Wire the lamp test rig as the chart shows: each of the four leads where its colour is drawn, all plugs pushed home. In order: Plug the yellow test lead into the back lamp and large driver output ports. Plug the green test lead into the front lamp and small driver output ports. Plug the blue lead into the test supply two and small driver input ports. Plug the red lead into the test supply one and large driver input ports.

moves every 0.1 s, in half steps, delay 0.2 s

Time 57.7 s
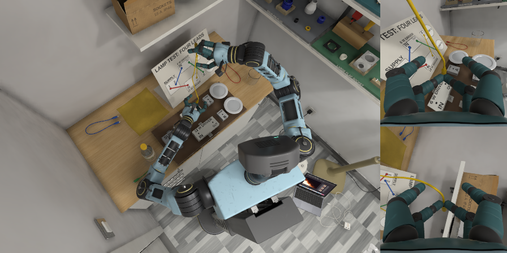C569 R510672391410534529465406502066t519459631i519541631m481508626r481492627e611710374 L513755381533535588590516460067t519542631i519459631m481494626r481505626e458759269

hold
hold
hold
Lm500484505r500516505
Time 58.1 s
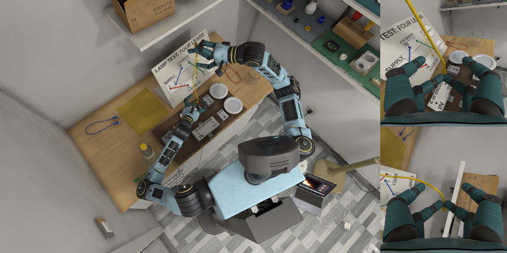C569 R510672391410534529465406502066t519459631i519541631m481508626r481492627e611710374 L513755381533535588590516460067t519542631i519459631m481495626r481505626e458759269

Lm500485505r500515505
Lm500485505r500515505
Lm500488502r500512502
hold
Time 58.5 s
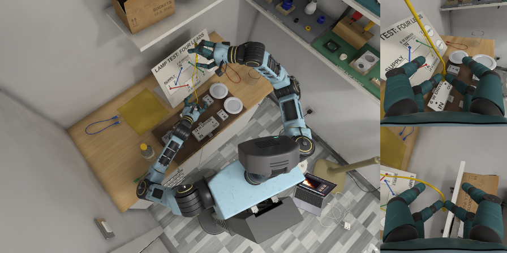C569 R510672391410534529465406502066t519459631i519541631m481508626r481492627e611710374 L513755381533535588590516460067t519542631i519459631m481487629r481513629e458759269

hold
hold
hold
hold
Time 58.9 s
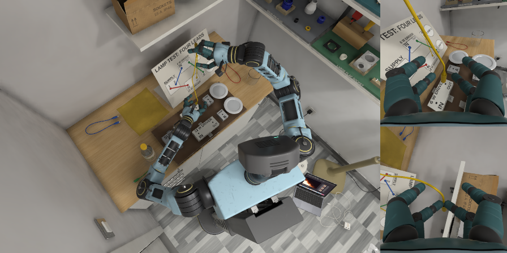C569 R510672391410534529465406502066t519459631i519541631m481508626r481492627e611710374 L513755381533535588590516460067t519542631i519459631m481476631r481524631e458759269

hold
hold
hold
hold
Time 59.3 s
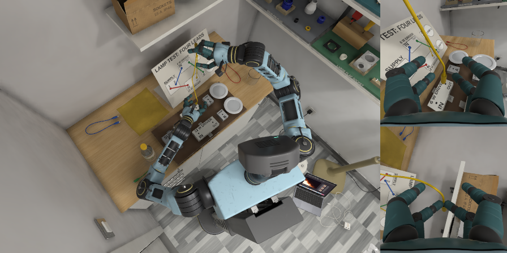C569 R510672391410534529465406502066t519459631i519541631m481508626r481492627e611710374 L513755381533535588590516460067t519542631i519459631m481475631r481525631e458759269

hold
hold
hold
hold
hold
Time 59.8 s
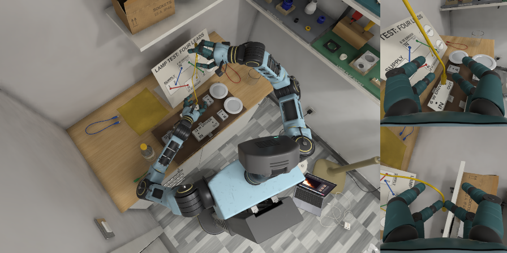C569 R510672391410534529465406502066t519459631i519541631m481508626r481492627e611710374 L513755381533535588590516460067t519542631i519459631m481475631r481525631e458759269

hold
hold
hold
hold
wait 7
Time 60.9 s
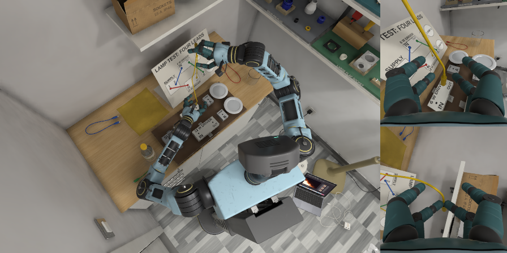C569 R510672391410534529465406502066t519459631i519541631m481508626r481492627e611710374 L513755381533535588590516460067t519542631i519459631m481475631r481525631e458759269

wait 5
L502500501
L505500504
hold
hold
hold
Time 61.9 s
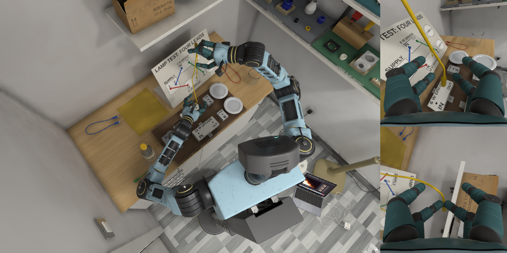C569 R510672391410534529465406502066t519459631i519541631m481508626r481492627e611710374 L513755382533535588590516460067t519542631i519459631m481475631r481525631e459759270

hold
L501500498
L503500500
hold
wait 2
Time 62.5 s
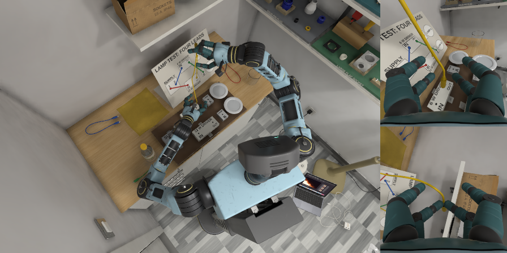C569 R510672391410534529465406502066t519459631i519541631m481508626r481492627e611710374 L513755382533535588590516460067t519542631i519459631m481475631r481525631e459759270

Lm500508500r500492500
Lm500514497r500486497
Lm500516495r500484495
Lm500516494r500484494
Lm500515493r500485493
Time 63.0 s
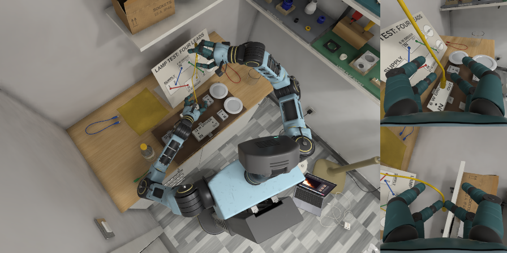C569 R510672391410534529465406502066t519459631i519541631m481508626r481492627e611710374 L513755382533535588590516460067t519542631i519459631m481480631r481519631e459759270

Lm500514492r500486492
Lm500514492r500486492
hold
hold
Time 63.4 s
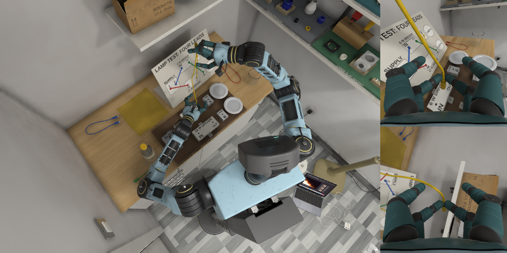C569 R510672391410534529465406502066t519459631i519541631m481508626r481492627e611710374 L513755382533535588590516460067t519542631i519459631m481491627r481509627e459759270

R508510499497498498500 L502498494
R518522504492496497500 L505500491500500497500
R534546509482494496500 L512504484502500494500
R547568514474492497500e549542496 L520508478503498492500
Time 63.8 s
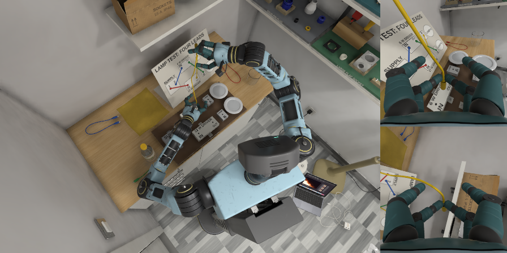C569 R511673391410534528465406502066t519459631i519541631m481508626r481492627e611710374 L513755382533535588590516460067t519542631i519459631m481491626r481509626e459759270

R555588521463490496500e556556491 L527512476505498491500
R558600523455488495500 L531514476505498491500
R556606526448488495500 L533518481505498491500
R550612527444492496500 L532520482504498488500
